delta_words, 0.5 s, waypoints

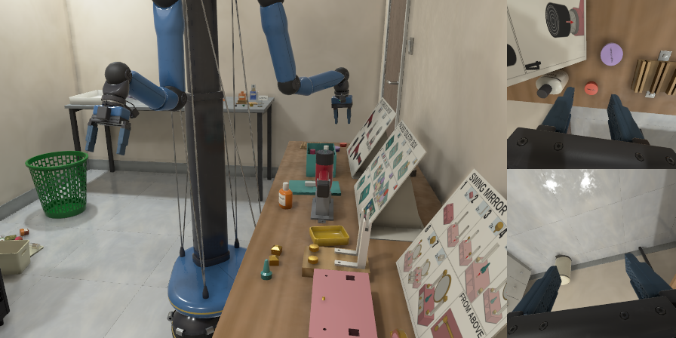R -432 324 1181, -15 90 -41, 95 2 -30, 94. L 431 432 2045, 11 99 9, -94 7 32, 50. Base. Camera 1336, 0 31 95, 100 1 0

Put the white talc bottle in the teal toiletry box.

R down 1 near 1 tipaway 0 L up 1 near 1 tipaway 0 B471577464
